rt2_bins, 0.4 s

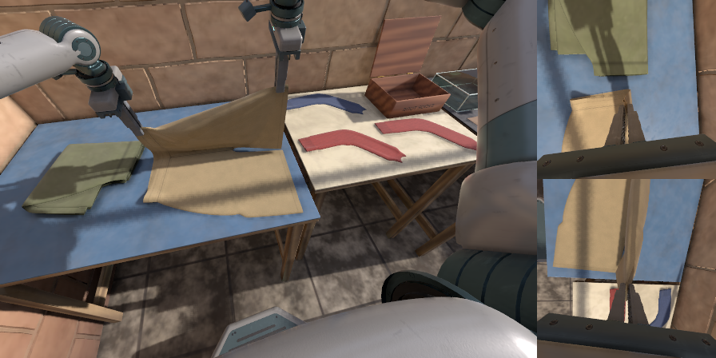R 673 -245 267, 21 -4 -98, 97 -14 21, 7. L 753 178 160, 21 -3 -98, 97 -14 21, 7. Base. Head -19 50. Camera 128 -25 566, 60 -21 -77, -32 -95 0

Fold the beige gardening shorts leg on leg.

0 150 143 128 128 129 129 240 146 143 128 128 127 130 241 109 119 126 128 128
